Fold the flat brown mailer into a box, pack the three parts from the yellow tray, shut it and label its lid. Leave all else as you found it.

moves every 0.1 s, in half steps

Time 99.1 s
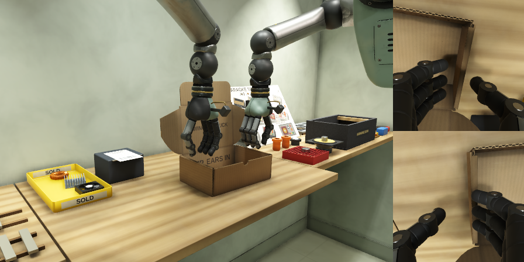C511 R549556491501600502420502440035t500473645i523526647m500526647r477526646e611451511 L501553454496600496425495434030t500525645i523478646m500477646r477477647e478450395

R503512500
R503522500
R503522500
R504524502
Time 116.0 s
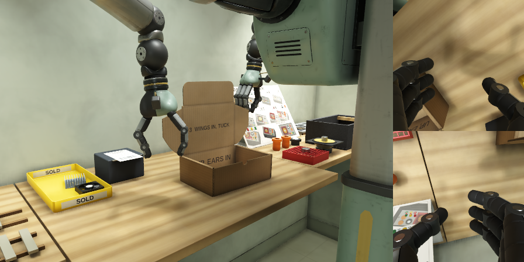C511 R548534544487599491421485440027t500476645i523521646m500521646r477522647e628440550 L476547431510599492401510503065t500542645i523459647m500459646r477460647e435446379

L385498543520548519500
L385498549509546510500
L386500547501546504500e498488518
L385500546500548503500
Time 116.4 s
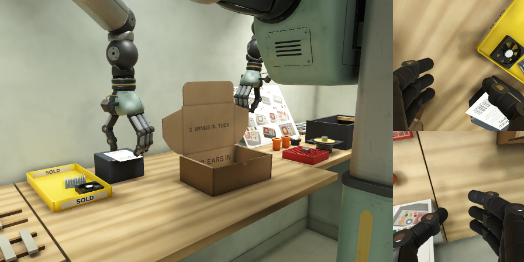C511 R548534544487599491421485440027t500476645i523521646m500521646r477522647e628440550 L450548440501600500407501537065t500542645i523459647m500459646r477460647e436447374

L387496546501546501500
L390498543501546501500
L388498543501546504500
L386500544501546504500e497488568
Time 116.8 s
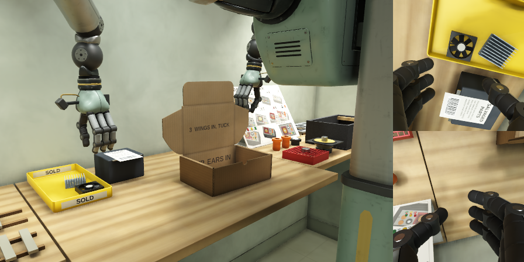C511 R548534544487599491421485440027t500476645i523521646m500521646r477522647e628440550 L425548450501600500425501566065t500542645i523459647m500459646r477460647e435445383

L392508542500546503500e497504573
L398520542501548501500e497524576
L432546527501540501500e497538562
L467568511500528503500e497550538
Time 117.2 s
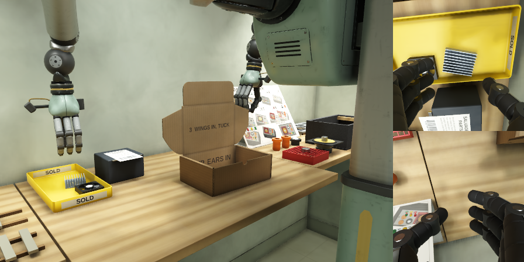C511 R548534544487599491421485440027t500476645i523521646m500521646r477522647e628440550 L405554459501600500451501587065t500542645i523459647m500459646r477460647e434449398

L492552500500514503500e498546518
L500522497501506501500
hold
L504498499
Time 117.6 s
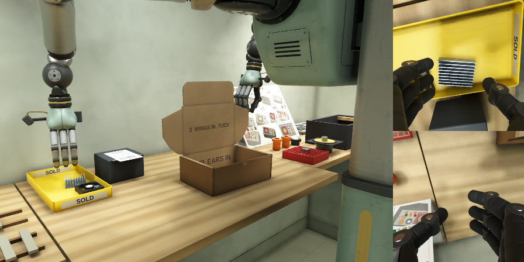C511 R548534544487599491421485440027t500476645i523521646m500521646r477522647e628440550 L403561459500600500457500590065t500542645i523459647m500459646r477460647e434454399

hold
hold
hold
L500500500
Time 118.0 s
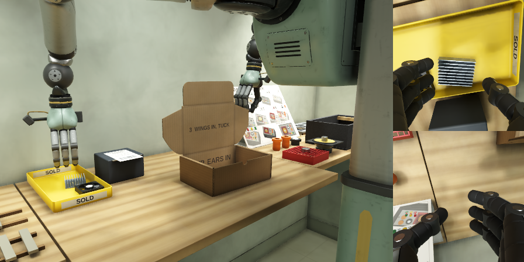C511 R548534544487599491421485440027t500476645i523521646m500521646r477522647e628440550 L403561459500600500457500590065t500542645i523459647m500459646r477460647e434454399

hold
L503498500
hold
hold
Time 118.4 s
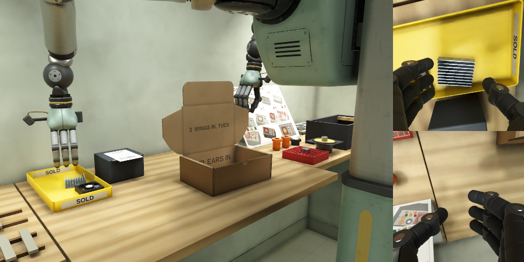C511 R548534544487599491421485440027t500476645i523521646m500521646r477522647e628440550 L403561459500600500457500590065t500542645i523459647m500459646r477460647e434455400

L506492500500464500500
L508486500500428500500
L511486501500414500500
L511490501500414500500
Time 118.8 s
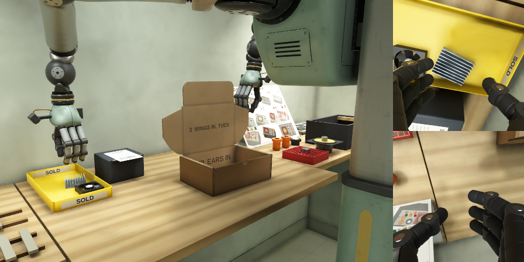C511 R548534544487599491421485440027t500476645i523521646m500521646r477522647e628440550 L405559460500600500424500565065t500542645i523459647m500459646r477460647e434456398

L510494502501414499500
L510496502501414499500
L513500502501414499500e500510503
L514504503500416500500e500508508
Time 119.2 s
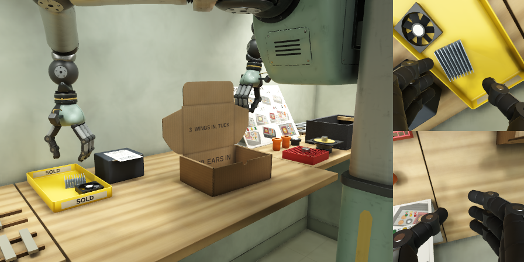C511 R548534544487599491421485440027t500476645i523521646m500521646r477522647e628440550 L407558461500600500400500505065t500542645i523459647m500459646r477460647e434459397

L515508505500414500500
L515514502500420500500
L508508500500450500500
L504502499
